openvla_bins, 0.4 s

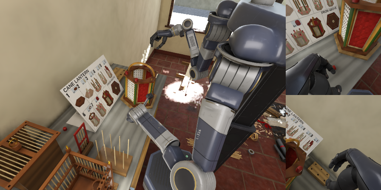R 83 -334 1012, -45 66 61, -89 -39 -24, 27, tips 15 26 124, 24 67 126, 7 67 125, -10 40 66, -21 39 60. L -8 130 841, 41 47 78, 76 30 -58, 18, tips 15 -23 124, 16 -71 126, 6 -43 74, -10 -40 66, -22 -39 60. Base. Camera 735, 9 -75 -65

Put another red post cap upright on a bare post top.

128 128 128 128 128 128 72 128 128 128 128 128 128 128 128 128 128 128 128 128 128 128 93 113 118 161 97 127 50 128 128 128 128 128 128 128 128 128 128 128 128 128 128 128 128 128 128
